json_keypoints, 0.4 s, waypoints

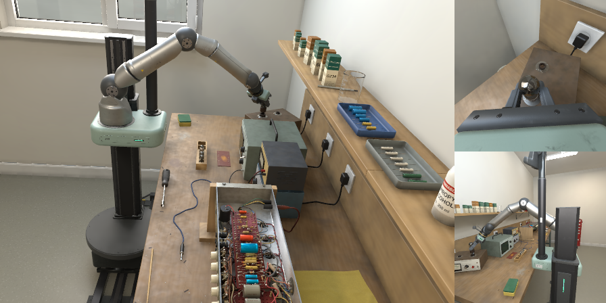R -162 714 181, -54 46 -71, 65 76 0, 33. Base. Camera 1653 364 906, -87 9 -49, 5 100 8
{"arm": {"points": [-97.6, 659.0, 266.3, -179.3, 693.8, 181.3, -145.0, 734.0, 181.2]}, "base": [0.0, 0.0, 0.000]}

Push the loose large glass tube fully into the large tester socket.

{"arm": {"points": [-97.6, 659.2, 258.3, -176.1, 697.7, 173.3, -148.3, 730.3, 173.2]}, "base": [0.1, 0.0, 0.000]}
